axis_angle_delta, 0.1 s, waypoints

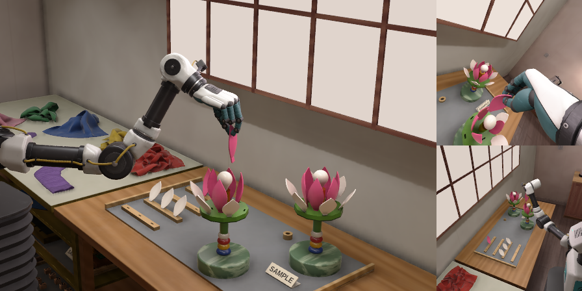R 458 -685 408, 18 -24 -96, 27 -92 28, 0, tips 15 37 125, 24 52 125, 6 50 126, -10 41 61, -22 40 55. Base. Camera -710 -1741 915, 68 65 -33, 69 -72 1

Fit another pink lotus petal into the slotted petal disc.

position: -1.8 -3.4 -3.2; rotation: 0.18 0.12 -0.98 7.7; thumb: 0.1 0.5 -0.2; index: -0.1 -0.1 0.0; middle: 0.0 -0.2 -0.1; ring: 0.0 -0.1 0.0; little: 0.0 0.0 0.0
base: 0.0 0.0 0.0
